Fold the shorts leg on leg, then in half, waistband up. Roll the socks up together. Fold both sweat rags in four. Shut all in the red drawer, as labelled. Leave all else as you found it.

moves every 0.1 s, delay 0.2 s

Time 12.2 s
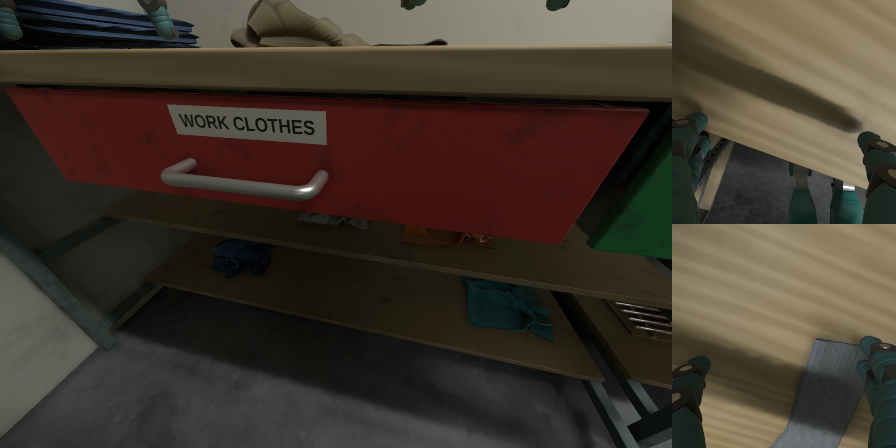C534 R537485330500600501401500489126t500425646i512574647m488574647e605439303 L439492325501600500599499512126t500575645i512426647m488426647e380445279 E493534

hold
R500498500 L500498500
R500494500e500502502 L500494500e501501500
R500488500e499500502 L500488500e500498502
R500484500e499495502 L500484500e501493500
R500480499e498491501 L500479500e501487501
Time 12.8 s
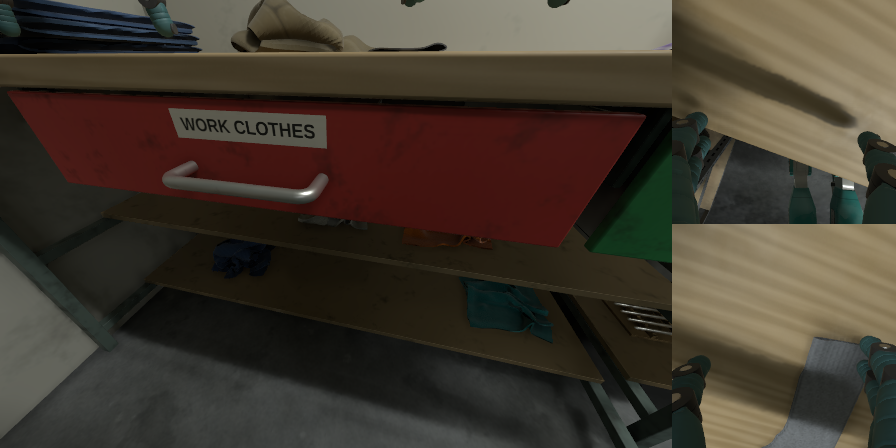C535 R536480326500600501401500489126t500425646i512574647m488574647e604436300 L438487322501600500599499511126t500575645i512426647m488426647e379442276 E493534

R500475500501500500500e498488501 L500474500501500500500e503485500
R500473500e497486501 L500473500e503484500
R500474500e497483500 L500474500e503481500
R500477500e498482499 L500477500e503480499
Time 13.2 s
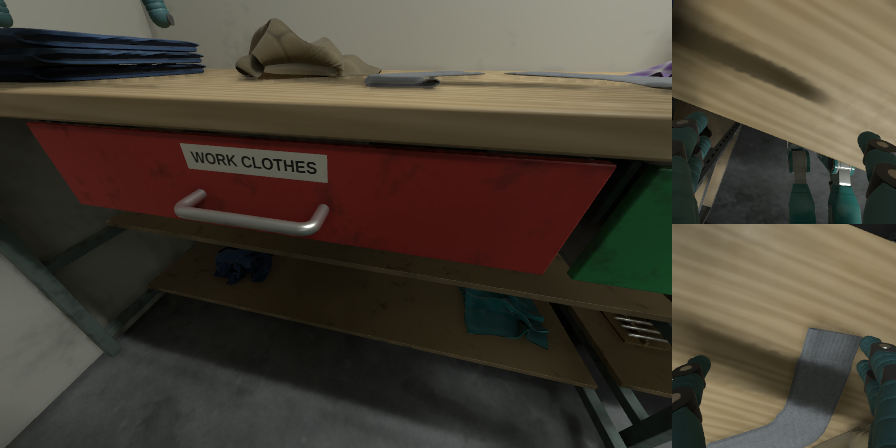C533 R537479331500600502401500489126t500425646i512574647m488574647e604441305 L439486327501600501599499511126t500575645i512426647m488426647e381446282 E493534

R500478500e498481499 L500479500e502480499
R500478500e498482498 L500478500e503480498
R500476500e498481498 L500476500e503479498
R500475500501500500500e498479497 L500475500501500500500e503477497
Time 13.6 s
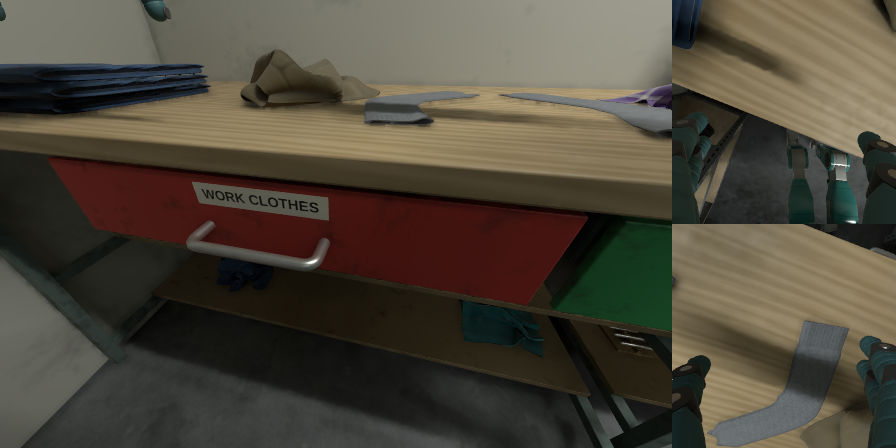C534 R535477324500600502401500490126t500425646i512574647m488574647e601442297 L437484320501600501599499510126t500575645i512426647m488426647e380447275 E493534

R500477499e499478496 L500476499e502477496
R500479499e499480496 L500479499e503478496
R500477500e498479496 L500478500e504477496
R499475500e497477495 L500475500e504474495
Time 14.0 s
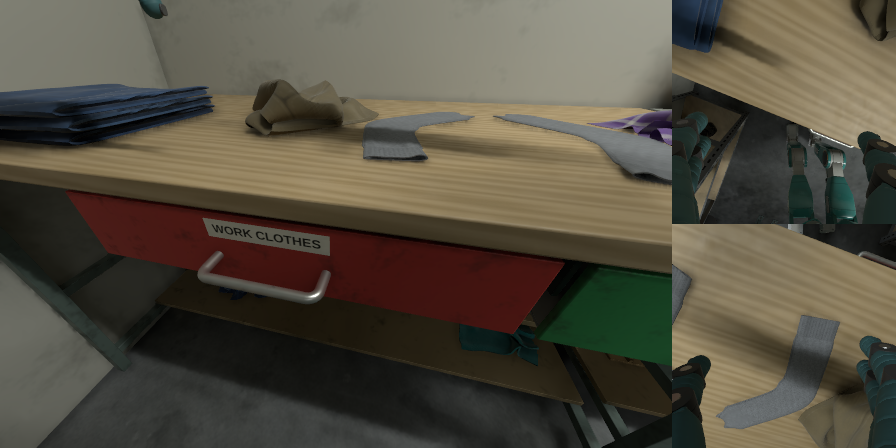C534 R537480327500600502401501490126t500425646i512574647m488574647e602446299 L439487323501600502599499510126t500575645i512426647m488426647e382450277 E493534

R500478500e498478494 L500477499e504475494
R500480500e498479493 L500479499e505477494
R500480500501500500500e498479492 L500480500e505476493
R500481500e497481491 L500481500e506477493
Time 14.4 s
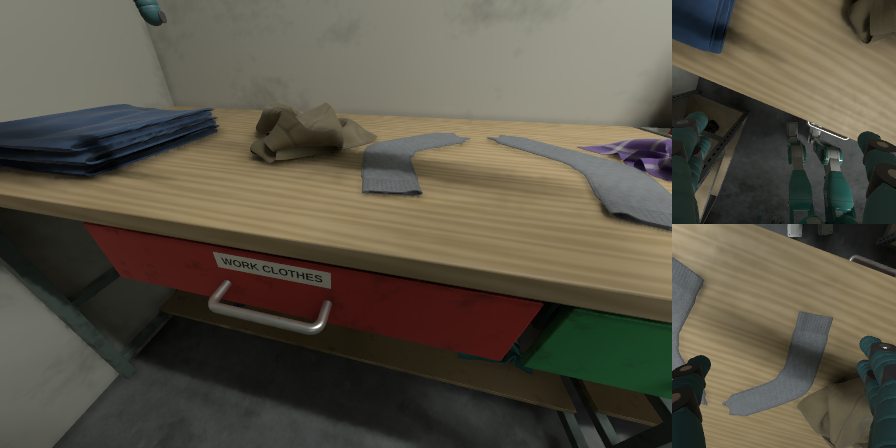C534 R538482326500600502401501488126t500425646i512574647m488574647e603449297 L440489320501600501599499512126t500575645i512426647m488426647e387452271 E493534

R500482499e496483491 L500482500e507479492
R500484500499500500500e495484490 L500484500e509480491
R500492501e494487488 L500492500e510483490
R500499502499500500500e494495492 L500499501499500500500e509490493
